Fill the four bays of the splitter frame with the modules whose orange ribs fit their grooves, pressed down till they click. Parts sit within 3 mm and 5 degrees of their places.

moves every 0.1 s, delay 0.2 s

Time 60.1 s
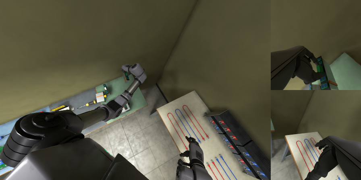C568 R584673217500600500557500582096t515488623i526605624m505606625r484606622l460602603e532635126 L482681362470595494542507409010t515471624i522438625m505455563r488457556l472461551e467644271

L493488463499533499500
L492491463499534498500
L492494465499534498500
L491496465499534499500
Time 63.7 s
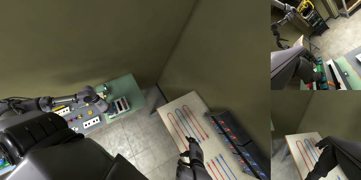C568 R584673217500600500557500582096t515488623i526605624m505606625r484606622l460602603e532635126 L442690283512599510442499581010t514471624i522438625m505455563r488457556l472460551e363601265

L496503496501499500500
L496504495
L497504494500500501500
L504505497497500507500
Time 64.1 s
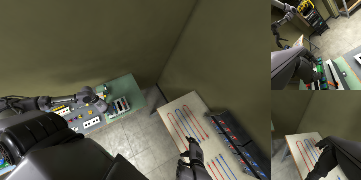C568 R584673217500600500557500582096t515488623i526605624m505606625r484606622l460602603e532635126 L440691282512599511441499581010t514471624i522438625m505455563r488457556l472460551e362599266

L512505501494499513500
L518506506492498517500
L515505509492499517500
L510503507495499511500
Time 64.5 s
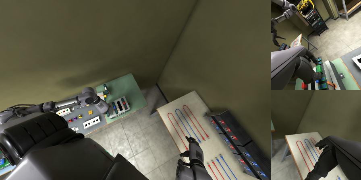C568 R584673217500600500557500582096t515488623i526605624m505606625r484606622l460602603e532635126 L441693281504600507440497580010t514471624i522438625m505455563r488457556l472460551e367613255

L504500503498500505500
hold
hold
L500500500
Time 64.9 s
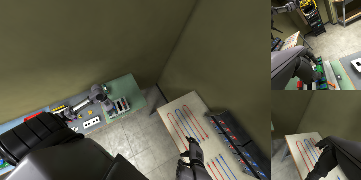C568 R584673217500600500557500582096t515488623i526605624m505606625r484606622l460602603e532635126 L444695283488599499440493580010t514471624i522438625m505455563r488457556l472460551e384633247

hold
L498503502498500499500t504480493i499519492m500500501r500500501l500500501
L497509507495500498500t505469487i497530485
L496516509495500498500t506466484i497533482
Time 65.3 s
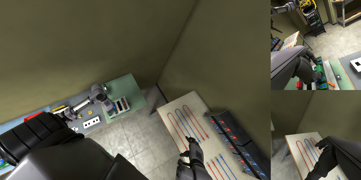C568 R584673217500600500557500582096t515488623i526605624m505606625r484606622l460602603e532635126 L444695283488599499440493580010t514471624i522438625m505455563r488457556l472460551e384634247

L498523505497500498500t506465484i497534482l500500499
L499524501m500500499r500500499
L499521500
L500517501i497535481
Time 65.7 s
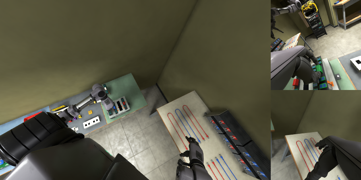C568 R584673217500600500557500582096t515488623i526605624m505606625r484606622l460602603e532635126 L443702285491599493440500580008t514469624i522438625m505455564r488457557l472460551e387635250

L500513501
L500512501
L500512501
L499514500
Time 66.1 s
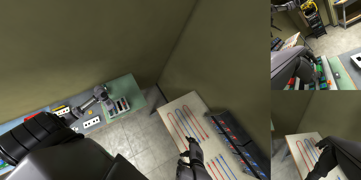C568 R584673217500600500557500582096t515488623i526605624m505606625r484606622l460602603e532635126 L443709285491599493440500580007t514469623i522438625m505455563r488457556l472460551e392639247

L499516500
L499515500
L500513501
L500512501
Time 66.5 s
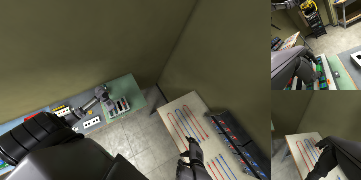C568 R584673217500600500557500582096t515488623i526605624m505606625r484606622l460602603e532635126 L443713285491599493440500580007t514468623i522437625m505455563r488457556l472460551e395641246

hold
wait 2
L499505501
L499502500
L499499500
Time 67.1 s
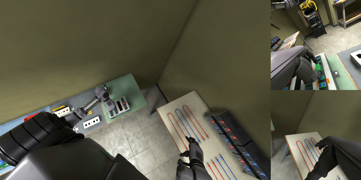C568 R584673217500600500557500582096t515488623i526605624m505606625r484606622l460602603e532635126 L443714285491599493440500580007t514468623i522437625m505455563r488457556l472460551e397642245

L499497501
L500497501
L500497501
hold
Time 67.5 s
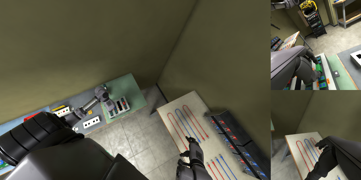C568 R584673217500600500557500582096t515488623i526605624m505606625r484606622l460602603e532634126 L443713285491599493440500580007t513468623i522437625m505455563r488457556l472460551e395641246

hold
L500499501499500502500t503482494i499519493
L500499501499500503500t500499500i500501500
L500498501500500501500t500501500i500499500
L500497501501500498500
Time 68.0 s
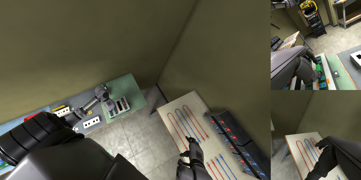C568 R584673217500600500557500582096t515488623i526605624m505606625r484606622l460602603e532634126 L443713285489599493440500580008t513468623i522436626m505455563r488457556l472460551e396642246

L500490502501499498500t500500499i500500499
L503483504501496499500t500501500
L510483516500485499500t500505500i500497500m500500501
L517488528500473499500t501509501i501493500m500501505r500502505l500501504
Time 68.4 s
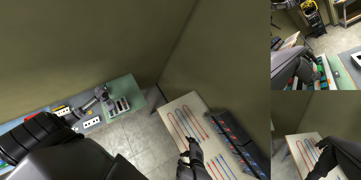C568 R584673217500600500557500582096t515488623i526605624m505606625r484606622l460602603e532635126 L444710286491599494439499579010t513470623i522434625m505455563r488457556l472460551e394641246

L517491534500466498500i500495500m500501506r500501505l501503505
L513491534500464497500m500500506r500501505l501502506
L505493531501464498500t501501500m500500506r500501505l500501505
L501494531501462498500m500500505r500501505
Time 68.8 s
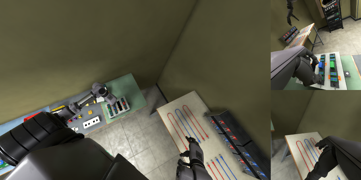C568 R584673217500600500557500582096t515488623i526605624m505606625r484606622l460602603e532634126 L450705296495599491414500551020t514478624i523429625m505457568r488459560l473462555e388636253

L495495527501463498500m500500504l500500502
L489496525502463498500
L483498522503463499500r500500501
L480499518502463499500
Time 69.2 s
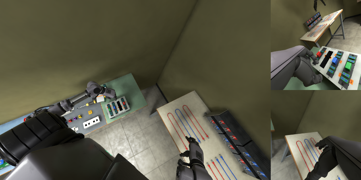C568 R584673217500600500557500582096t515488623i526605624m505606625r484606622l460602603e532634126 L450702309502600491400502501020t515478624i523429625m505456574r489460565l473462559e378627257

L480500514502466499500
L479501511503468499500
L480503507503471500500
L480504505502471500500
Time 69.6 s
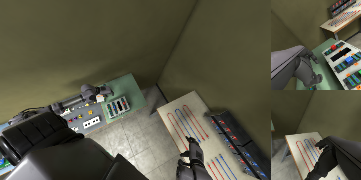C568 R584673217500600500557500582096t515488623i526605624m505606625r484606622l460602603e532634126 L442702316506600495412504453020t515478624i523429625m505456574r489460566l473462559e370618254

L481504504502473500500
L481504503502473500500
L481505503502474500500
L480507502502473501500
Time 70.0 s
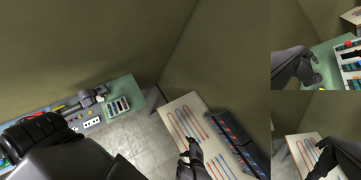C568 R584673217500600500557500582096t515488623i526605624m505606625r484606622l460602603e532634126 L434703319508600500436505423020t515478624i523429625m505456574r489460566l473462559e370619244

L478509502502471501500
L477510501502469501500
L475513501502466501500
L473517501502464501500
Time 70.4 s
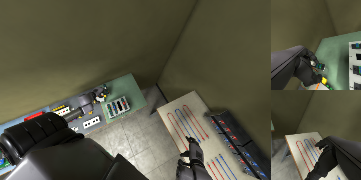C568 R584673217500600500557500582096t515488623i526605624m505606625r484606622l460602603e532635126 L426706320506600505471507405020t515478624i523429625m505456574r489460566l473462559e373622236

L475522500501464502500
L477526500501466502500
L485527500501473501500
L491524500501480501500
